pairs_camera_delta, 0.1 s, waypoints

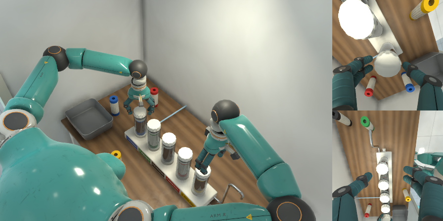R 148 164 934, -4 67 74, -74 48 -47, 69, tips 0 -44 146, 12 43 147, -12 43 147. L -114 2 1251, -4 67 74, -99 7 -12, 65, tips 0 42 146, 12 -41 147, -12 -41 147. Base. Camera 1128, 4 -68 -73

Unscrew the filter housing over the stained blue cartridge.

R: position x=+0 y=+0 z=+0 rotation rx=+0.0 ry=-0.4 rz=+0.2 grip=+1 thumb thumb_x=+0 thumb_y=-1 thumb_z=+0 index index_x=+0 index_y=+0 index_z=+0 middle middle_x=+0 middle_y=+0 middle_z=+0 | L: position x=-1 y=-1 z=+0 rotation rx=+0.0 ry=-0.1 rz=-0.1 grip=-23 thumb thumb_x=+0 thumb_y=-13 thumb_z=+0 index index_x=+0 index_y=+12 index_z=+0 middle middle_x=+0 middle_y=+13 middle_z=+0 | base forward=+0 left=+0 turn_left=+0.0
